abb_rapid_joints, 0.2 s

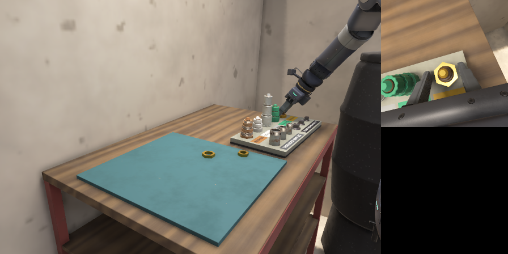R joints 53 65 60 43 40 100, 532 -466 867, 56 -3 -83, -5 -100 0, 49. Torso joints 530. Base. Camera 204 628 1168, 55 -77 -32, -81 -59 0
MoveAbsJ [53.0,64.6,60.3,42.7,39.8,100.2], vmax, fine, tool0;
g_MoveTo 49.3;
Set_torso [530.2];
Set_base [0.0,0.0,0.0];

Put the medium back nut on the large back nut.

MoveAbsJ [52.8,60.6,61.1,40.3,41.9,103.6], vmax, fine, tool0;
Set_base [0.0,-0.1,0.0];
